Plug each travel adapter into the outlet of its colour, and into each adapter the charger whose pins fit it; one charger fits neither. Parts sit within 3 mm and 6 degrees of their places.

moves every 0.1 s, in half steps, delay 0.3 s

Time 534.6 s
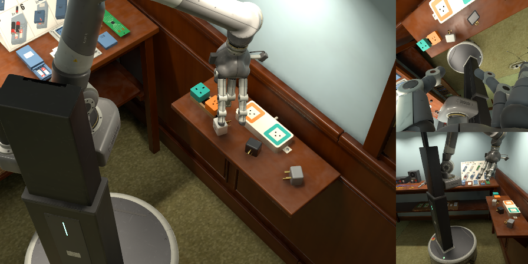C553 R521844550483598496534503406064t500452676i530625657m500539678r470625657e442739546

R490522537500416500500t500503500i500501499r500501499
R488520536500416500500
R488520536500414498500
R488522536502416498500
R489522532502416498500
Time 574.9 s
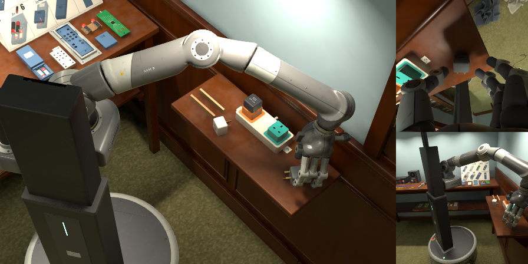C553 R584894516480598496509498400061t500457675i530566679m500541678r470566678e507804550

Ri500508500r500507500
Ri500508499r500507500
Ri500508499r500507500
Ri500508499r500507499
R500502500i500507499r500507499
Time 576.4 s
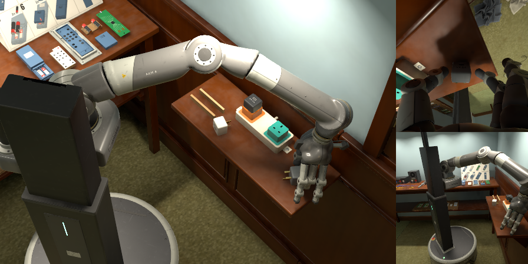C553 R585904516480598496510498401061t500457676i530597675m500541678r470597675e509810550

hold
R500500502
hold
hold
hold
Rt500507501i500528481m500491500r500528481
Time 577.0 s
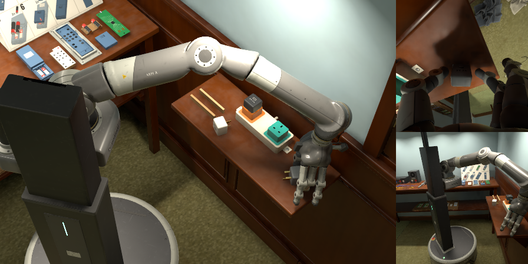C553 R585906516480598496510498401061t500457675i530597675m500541678r470597675e509810550

R498498502t500511500m500488500
R493486503t500511500i500522484m500488500
R489472506500498498500t500512500m500487500
R483460515500496490500t500501500m500498500r500502498
R477454524503492478500t500514496i500497503m500476492r500497503
R473456529504488470500t500528489i500494505m500455478r500494505
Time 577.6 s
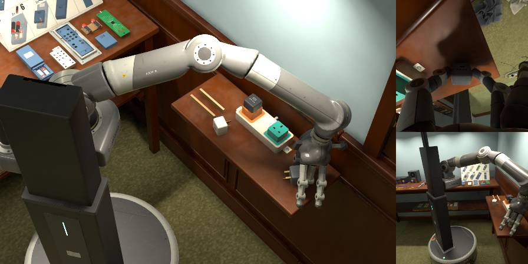C553 R583903517481598496511498401042t500466676i530624657m500531679r470624657e508806552

R476464528505486464500t500539482i500493506m500444466r500492506
R478468528508484461500i500492506m500445467r500492506
R475468532511484457500t500539482i500492506m500443467r500492506e425398507
R475470534512482453500i500492506r500492505e426398481
R478476526511484457500i500492505r500492505e438412454
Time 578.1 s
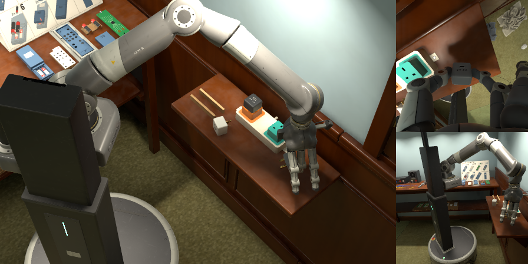C553 R578892525511599501522498402038t500468675i530618663m500530678r470617663e491779563

R481482521511488466500i500492505r500492505e455432440
R486484519512488470500i500492505r500492504e465448431
R488486518512488472500i500492505r500493504e475458425
R487488516512490474500i500492504r500493504e481472435
R488488516512490474500e490484461
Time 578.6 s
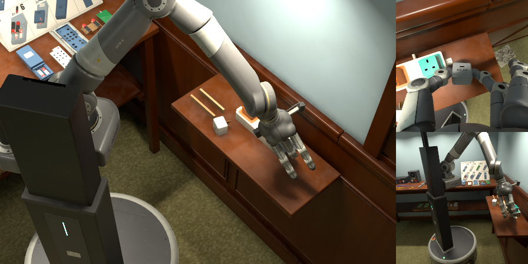C553 R573886533545588516535498406038t500468675i530605671m500530678r470605671e476757551

R490490518513490476500t500538483i500496502r500495503e500498492
R491490523516488473500i500496501r500496502e510510510
R491490525518484465500e520518504
R488490526520484461500e530522484
R488492528525484460500e544532464
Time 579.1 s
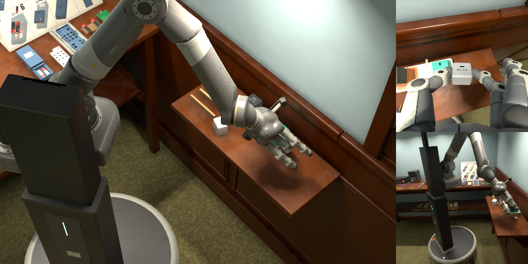C553 R570882539563571531545499410038t500468675i530596676m500530678r470597675e474754544

R489492532527482459500e558546459
R491498533526482463500e565558461
R493506533525484466500e565564462
R497516532519488475500
R503524527513492486500
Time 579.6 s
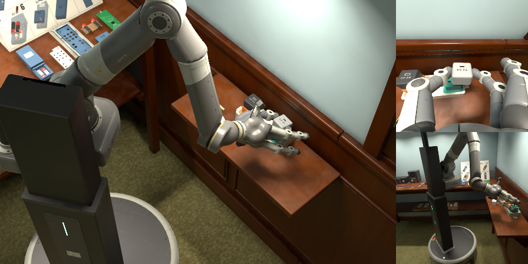C553 R568879547577536553558499418038t500468675i530594676m500530678r470595676e486763536

R504518519
hold
R500500502
hold
hold
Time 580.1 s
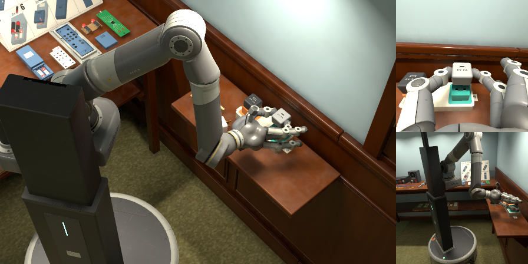C553 R568883553577521560562499422038t500468675i530594676m500530678r470595676e495774533

R498502502
R496506499499498504500
R496508499497498505500
R498508498495498505500
R498510500
R498510500
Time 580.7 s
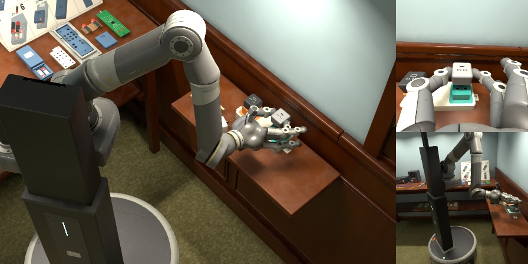C553 R567884553576523561563500422038t500468675i530594676m500530678r470595676e495774533

R500512498
R500514500
R500518500
R502522500
R504526503
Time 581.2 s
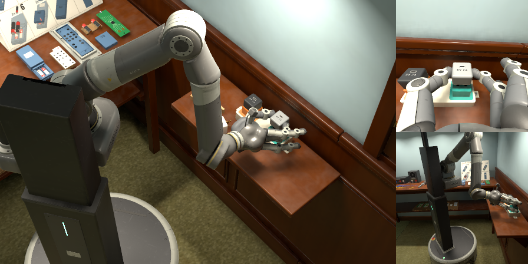C553 R567886553575525561563500423038t500468675i530594676m500530678r470595676e495775533

R503528505497500504500
R505532505
R507536506
R505504503498500502500
R505502503497500504500
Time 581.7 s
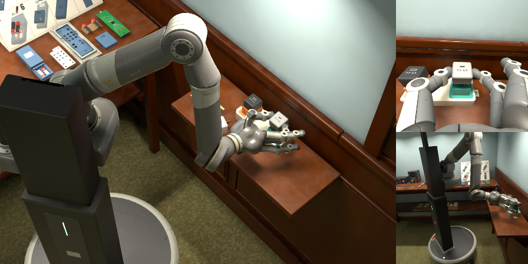C553 R566887552575523562563500423038t500468675i530594676m500530678r470595676e497777532

hold
hold
hold
hold
R501502504495500503500
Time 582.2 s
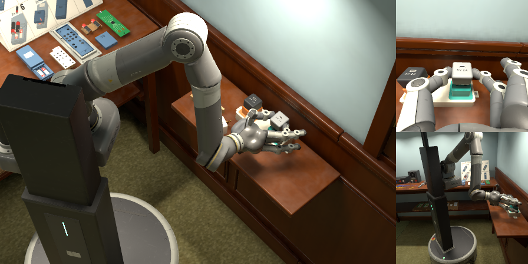C553 R567886552575523562563500423038t500468675i530594676m500530678r470595676e496776532

R501498504
R499498504
R498500502500500502500
R500500500
hold
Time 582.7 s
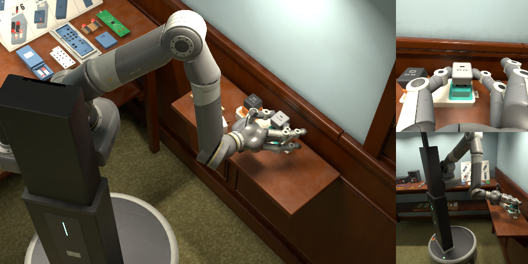C553 R567886553575525561563499423038t500468675i530594676m500530678r470595676e495774534

hold
hold
hold
R500500498
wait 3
R500498500497500504500
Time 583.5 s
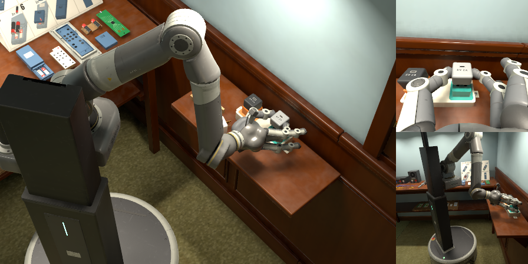C553 R567886553575526561563500423038t500468675i530594676m500530678r470595676e495774534

R500496498490502510500
R500492498488502510500
hold
hold
R500506500
R498508502
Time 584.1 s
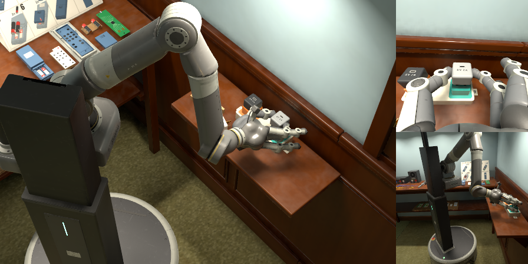C553 R567885552574533559563498422038t500468675i530594676m500530678r470595676e491769537

R500510502
R500512500
R500512500
R500512500
R500512500
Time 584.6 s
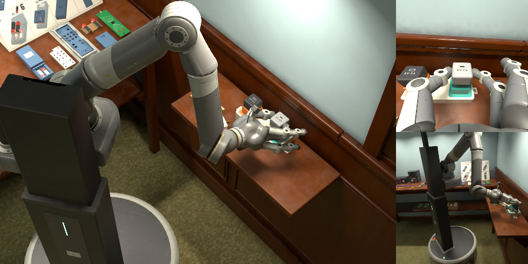C553 R567887553574533559563498422038t500468675i530594676m500530678r470595676e492771537

R500514500
R500516500
R500518500
R500518500
R500520500
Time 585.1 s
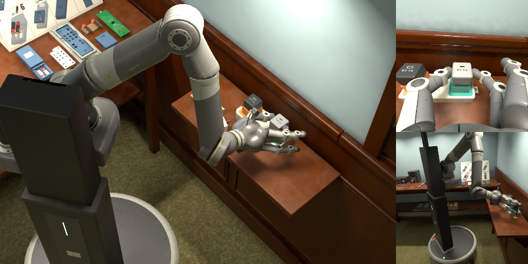C553 R567889552574533559563498422038t500468675i530594676m500530678r470595676e494774536

R500522500
R500522498
R500526498
R498530500
R498536500
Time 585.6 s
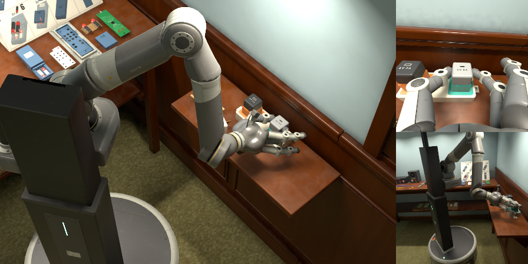C553 R567891553574532559563498422038t500468675i530594676m500530678r470595676e496776536

R504502501500500502500
R502502500497500504500
hold
hold
hold
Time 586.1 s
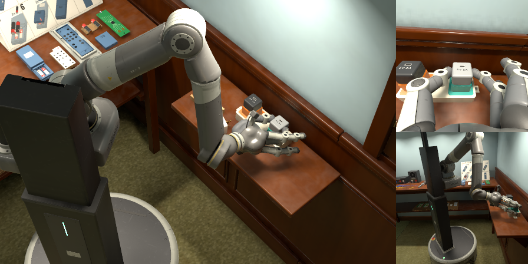C553 R567891553574532559563499422038t500468675i530594676m500530678r470595676e495775536

hold
R498500498498500502500
R498496498
R500494498
hold
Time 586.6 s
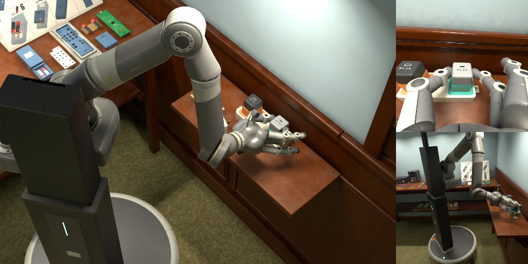C553 R567891553574533559563499422038t500468675i530594676m500530678r470595676e495774537

hold
R498496498t500521493m500468488
R498498498t500501500m500499500
Rt500499500m500501500
R500496500t500498500m500502500
R500496500t500497500m500503500
R498496500t500493500i500509496m500508500r500508496
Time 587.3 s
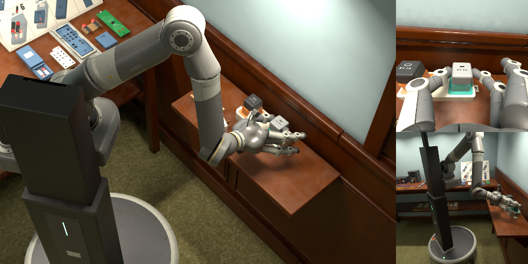C553 R567891552574534559563498422042t500466676i530594676m500532679r470595676e494774537

R491490494t500491500i500519490m500508500r500516491
R482484488500500502500t500493500r500517490
R479476483492500511500t500497500i500519488r500516490
R481472484481498521500i500513491r500512491
R477464483473498531500i500510492r500510492
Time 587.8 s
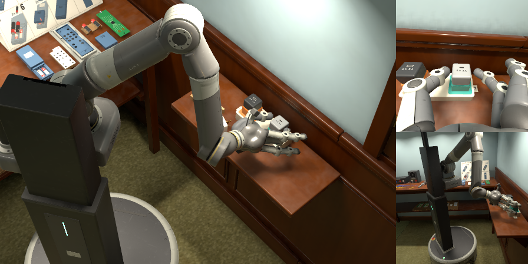C553 R565888551574534558563498422058t500458676i530609668m500540679r470608669e492771536

R473456480468500536500r500508494
R464442468468502534500i500503497
R454428456473502531500i500504496
R453430453481500521500
R460440459490500510500
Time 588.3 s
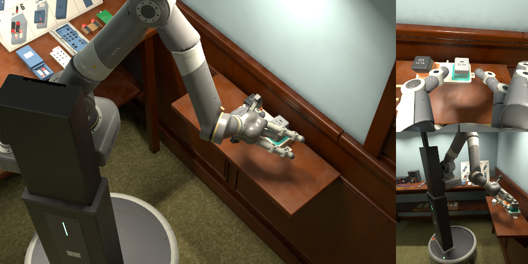C553 R558877545560565547564497423060t500457676i530621660m500540679r470625657e469750542

R469456471i500505496
R477470481
R488486489i500503497
R496496497
hold
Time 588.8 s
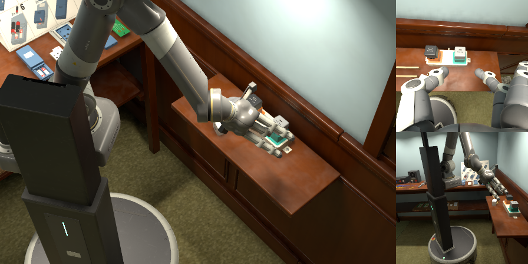C553 R547863535553574540563496423060t500457676i530624657m500540679r470624657e449740536

hold
hold
hold
hold
hold
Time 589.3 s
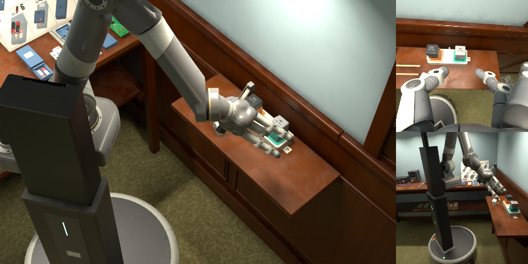C553 R547862534553575540563497423060t500457676i530625657m500540679r470624657e448739536

hold
hold
hold
hold
hold
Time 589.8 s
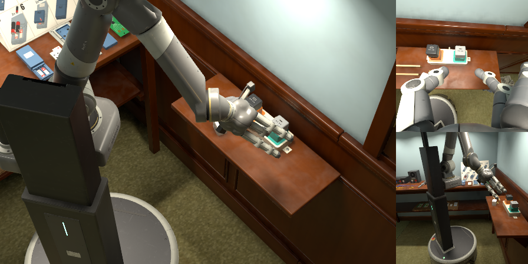C553 R547862534553575540563497423060t500457676i530625657m500540679r470624657e448739536

done
